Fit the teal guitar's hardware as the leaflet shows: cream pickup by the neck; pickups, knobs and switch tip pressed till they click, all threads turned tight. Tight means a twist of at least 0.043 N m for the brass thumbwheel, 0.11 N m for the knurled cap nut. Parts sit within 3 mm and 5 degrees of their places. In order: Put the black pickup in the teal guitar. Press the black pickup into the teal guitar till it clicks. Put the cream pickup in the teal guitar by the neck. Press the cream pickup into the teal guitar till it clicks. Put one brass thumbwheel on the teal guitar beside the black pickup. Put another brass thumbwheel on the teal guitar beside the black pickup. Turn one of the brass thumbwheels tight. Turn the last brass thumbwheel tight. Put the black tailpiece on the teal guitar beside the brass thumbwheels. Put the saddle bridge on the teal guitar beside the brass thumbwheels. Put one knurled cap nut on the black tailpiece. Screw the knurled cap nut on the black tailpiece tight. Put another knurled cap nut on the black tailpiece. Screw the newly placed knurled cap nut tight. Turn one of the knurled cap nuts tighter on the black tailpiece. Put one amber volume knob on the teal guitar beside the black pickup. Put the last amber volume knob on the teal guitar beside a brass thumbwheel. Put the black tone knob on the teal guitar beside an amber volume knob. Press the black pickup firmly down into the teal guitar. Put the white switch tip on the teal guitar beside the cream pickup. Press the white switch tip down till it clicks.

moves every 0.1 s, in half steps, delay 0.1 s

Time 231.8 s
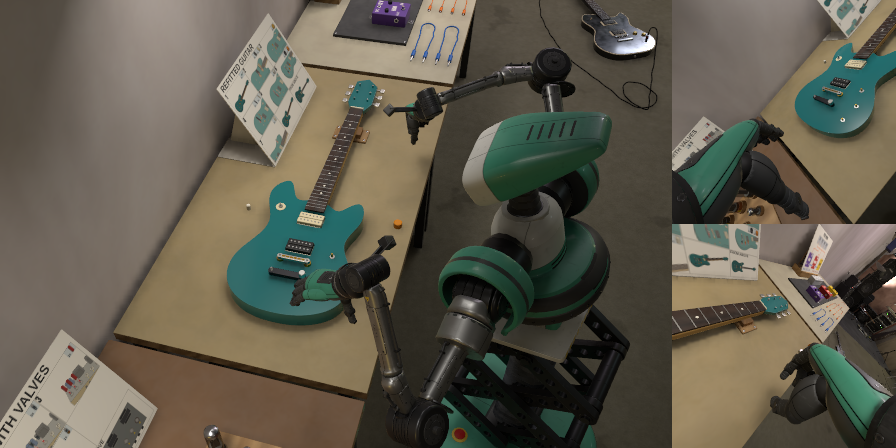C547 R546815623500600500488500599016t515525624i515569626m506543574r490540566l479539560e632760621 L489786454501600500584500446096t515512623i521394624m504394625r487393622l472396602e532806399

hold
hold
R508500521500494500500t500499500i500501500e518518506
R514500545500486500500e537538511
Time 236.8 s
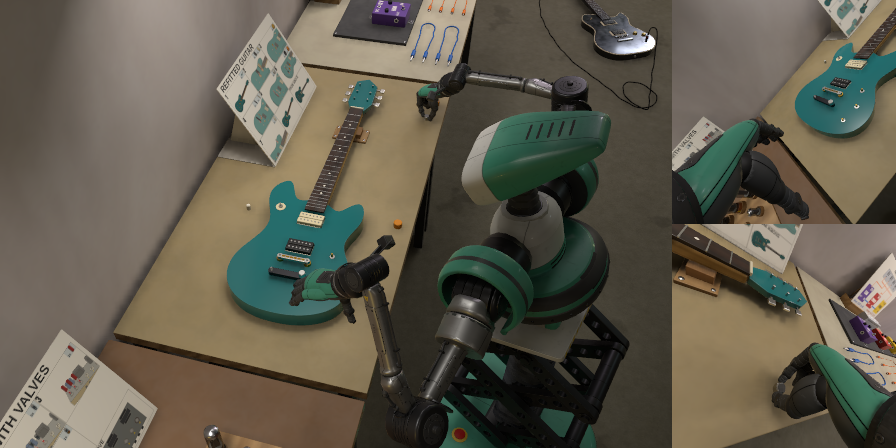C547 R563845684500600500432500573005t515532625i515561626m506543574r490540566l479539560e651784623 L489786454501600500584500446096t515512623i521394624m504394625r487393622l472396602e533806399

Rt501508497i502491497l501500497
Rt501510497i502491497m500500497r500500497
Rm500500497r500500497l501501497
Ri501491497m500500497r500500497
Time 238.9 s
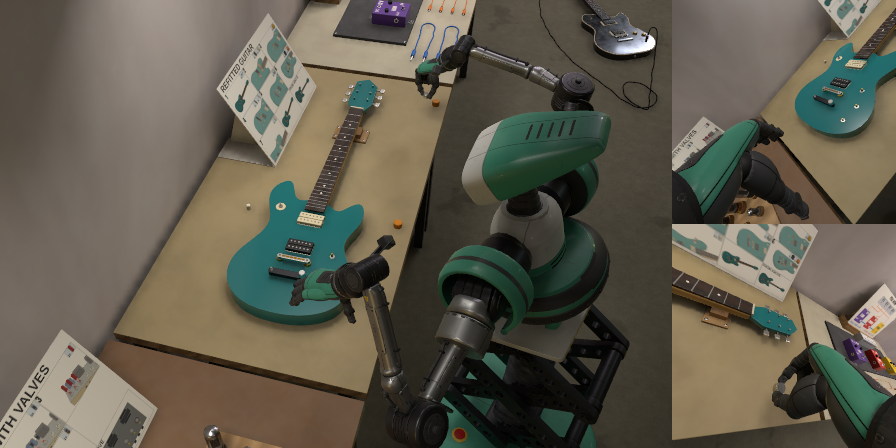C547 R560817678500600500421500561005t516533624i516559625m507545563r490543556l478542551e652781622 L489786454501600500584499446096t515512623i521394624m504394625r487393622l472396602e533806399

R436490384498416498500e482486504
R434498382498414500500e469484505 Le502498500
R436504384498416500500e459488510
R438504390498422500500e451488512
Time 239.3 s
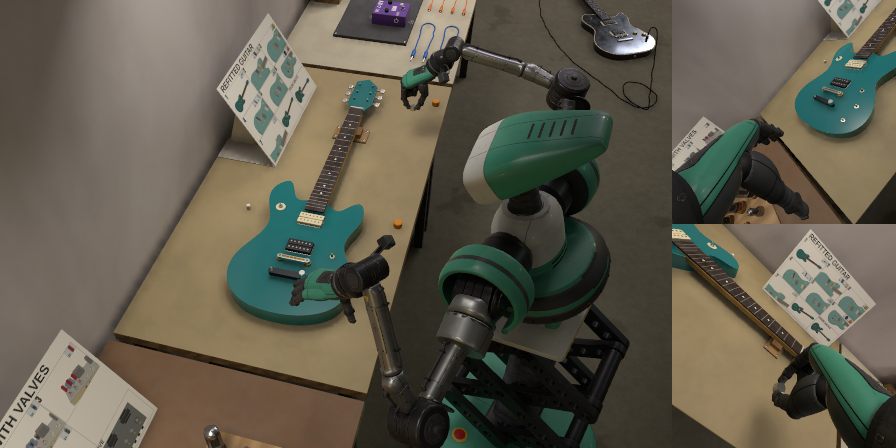C547 R546815652500600501400500502005t516533624i516559625m507545563r490543556l478542551e647778623 L489786454501600500584499446096t515512623i521394624m504394625r487393622l472396602e533806399

R448502409498434500500e451490510
R460500428498448500500e457490506
R472500449496464500500e468492503
R481500464498474502500e476494504
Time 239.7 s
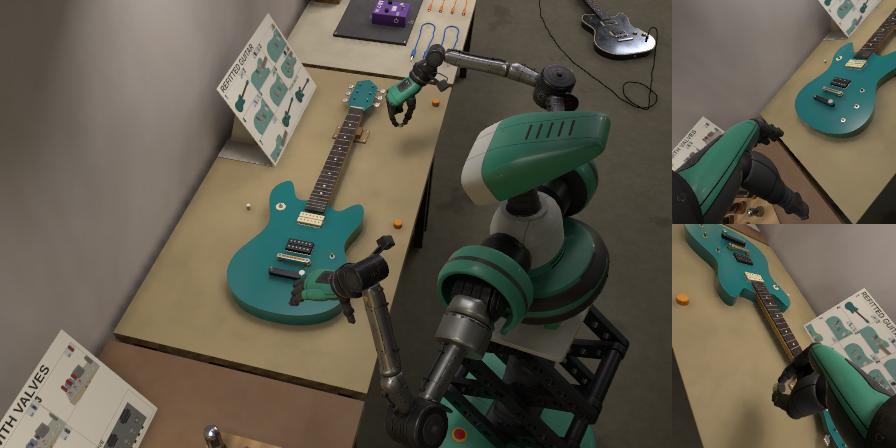C547 R537815637500600501406500465005t516533624i516559625m507545563r490543556l478542551e638776625 L488786454501600500584499446096t515512623i521394624m504394625r487393622l472396602e532806399

R490502479498486500500
hold
hold
hold
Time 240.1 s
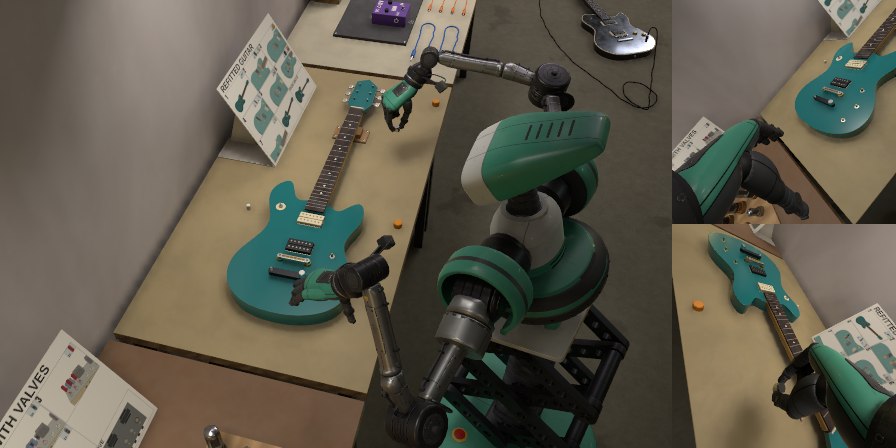C547 R536815634500600500409500459005t516533624i516559625m507545563r490543556l478542551e636775625 L489786454501600500584500446096t515512623i521394624m504394625r487393622l472396602e532806399

hold
B502499506
B505498518
B510497532
B514495545
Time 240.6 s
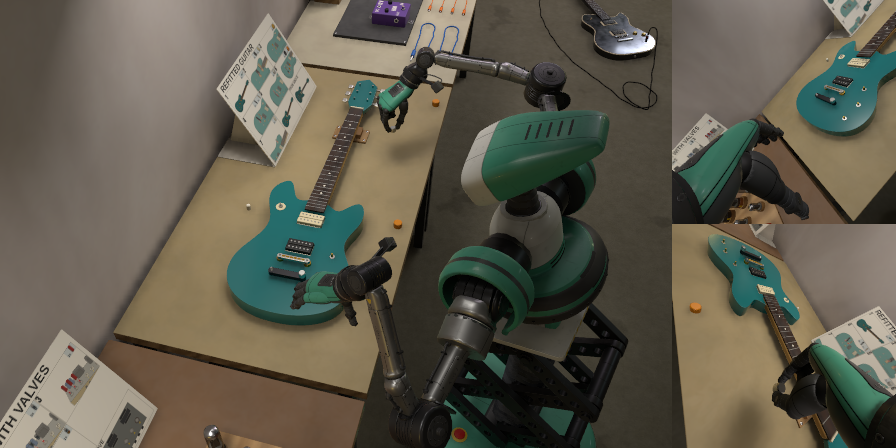C547 R531815633500600500410500456005t516533624i516559625m507545563r490543556l478542551e633775626 L490786451500600500586500448096t515512623i521394624m504394625r487393622l472396602e534806398

B517494556
B520493566
B522493574
B524492580
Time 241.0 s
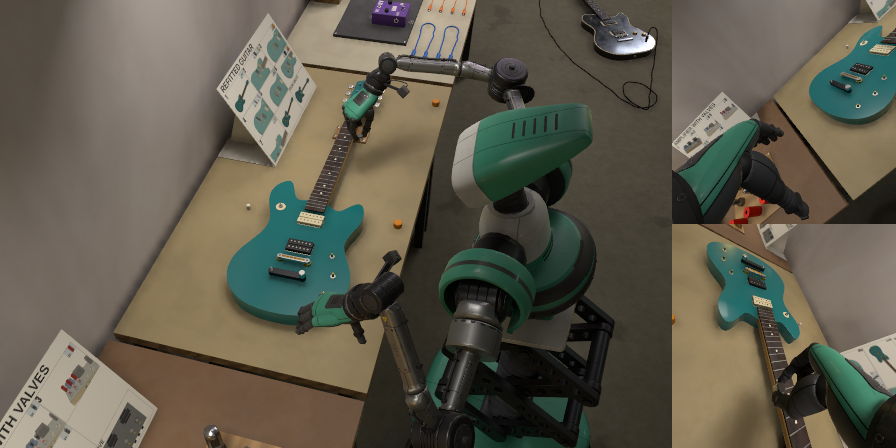C547 R505815623500600500418500442005t516533624i516559625m507545563r490543556l478542551e609775632 L493786437501600500593500463096t515512623i521394624m504394625r487393622l472396602e545806392

B525492583
B525492583
B524492580
B523493575
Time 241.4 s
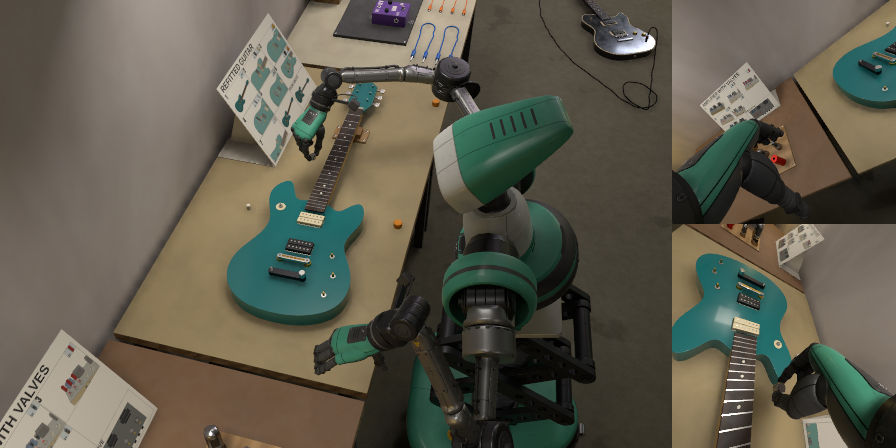C547 R472815602500600500434500425005t516533624i516559625m507545563r490543556l478542551e572775635 L502786418501600500599499485096t515512623i521394624m504394625r487393622l472396602e563806387

B521493568
B518494559
B514495547
B510496535
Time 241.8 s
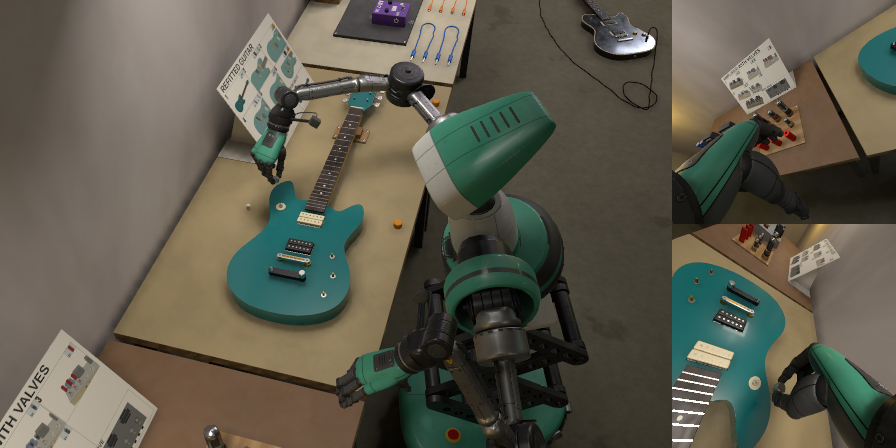C547 R448815579501600500449500414005t516533624i516559625m507545563r490543556l478542551e535775629 L513786404501600500600499505096t515512623i521394624m504394625r487393622l472396602e581806385

R502498500500500502500 B506498521
hold
hold
hold
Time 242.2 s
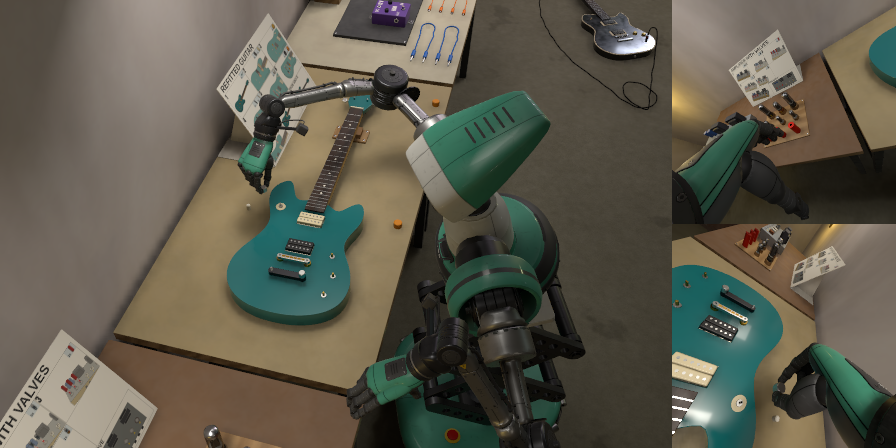C547 R444815574500600500453500412005t516533624i516559625m507545563r490543556l478542551e529775627 L516786402500600500600500508096t515512623i521394624m504394625r487393622l472396602e585806385

hold
hold
hold
hold
R504498476500484500500
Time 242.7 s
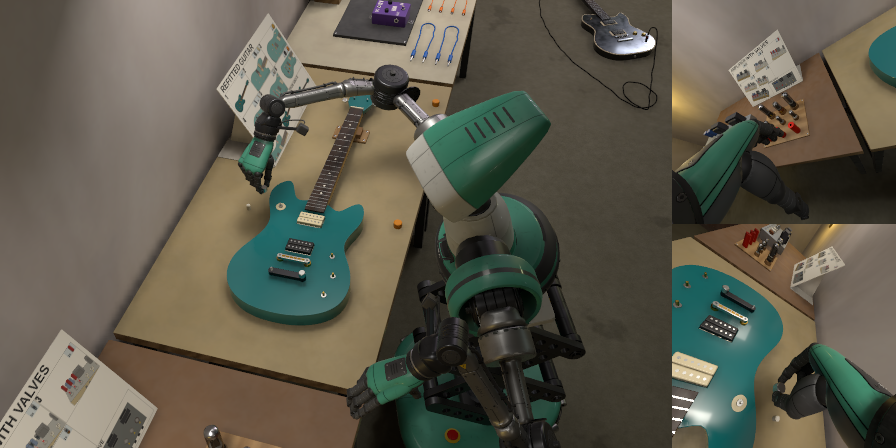C547 R444815574500600500453500412005t516533624i516559625m507545563r490543556l478542551e529775627 L516786402501600500600499508096t515512623i521394624m504394625r487393622l472396602e584806385

R509498449500466500500
R512500413500446500500
R516500389500432500500e431488442
R520500371500420498500e421490423
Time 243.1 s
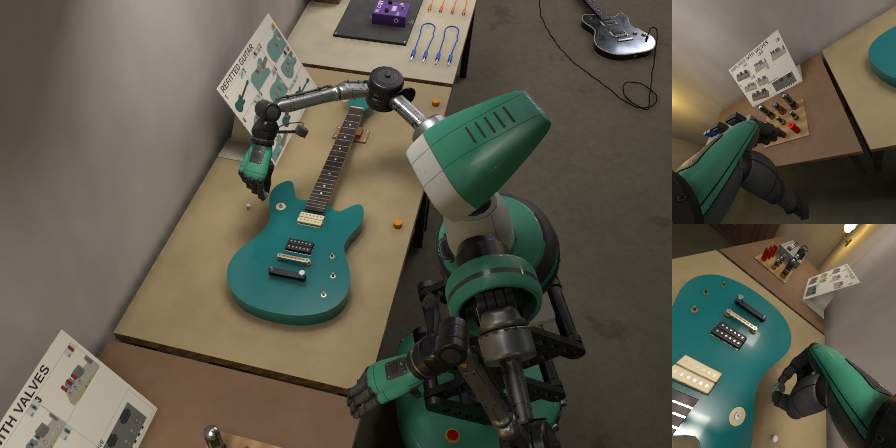C547 R446815562499600500477500403005t516533624i516559625m507545563r490543556l478542551e520774620 L516786402500600500600500508096t515512623i521394624m504394625r487393622l472396602e584806385

R520498365500414498500e416492404
R520500361500412498500e416498386
R520500363500414498500e425500373
R521508377500424498500e439504374
